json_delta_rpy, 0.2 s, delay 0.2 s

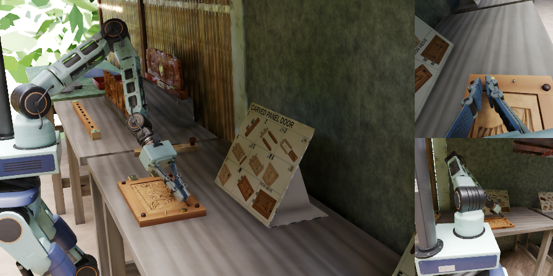R 460 -329 61, 34 -71 -62, -90 -43 0, 10. Base. Camera 235 -1980 686, 18 95 -26, 98 -20 -5

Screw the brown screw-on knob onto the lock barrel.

{"arm": {"position": {"x": 9.0, "y": 41.1, "z": 1.3}, "rotation": {"roll": 5.4, "pitch": 3.0, "yaw": 5.3}, "grip": 0.33}}
